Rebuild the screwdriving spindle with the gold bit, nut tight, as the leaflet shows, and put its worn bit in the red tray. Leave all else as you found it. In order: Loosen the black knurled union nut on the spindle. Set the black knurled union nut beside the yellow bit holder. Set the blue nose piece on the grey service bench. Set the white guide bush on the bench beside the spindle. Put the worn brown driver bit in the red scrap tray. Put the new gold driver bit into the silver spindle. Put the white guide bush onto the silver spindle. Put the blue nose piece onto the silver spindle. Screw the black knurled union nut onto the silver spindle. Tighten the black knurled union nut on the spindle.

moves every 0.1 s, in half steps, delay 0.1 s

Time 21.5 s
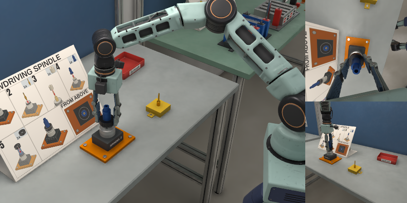C536 R470714520500600500600500494051e555627532

R500500500500392502500e503524520
R500500500500396502500
R500500500498418500500
R500500500498462500500
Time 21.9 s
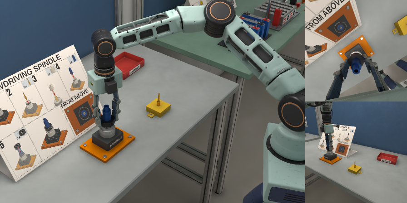C536 R470714520501600500578499563051e555631535

hold
hold
R500500500500500502511
hold
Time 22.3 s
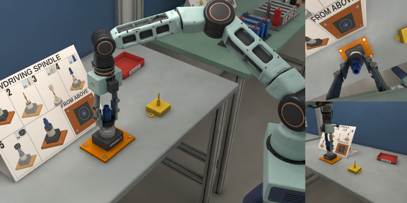C536 R470714520500600500575499567053e555631535

hold
hold
R500500500500508500500
R500500500500546500500
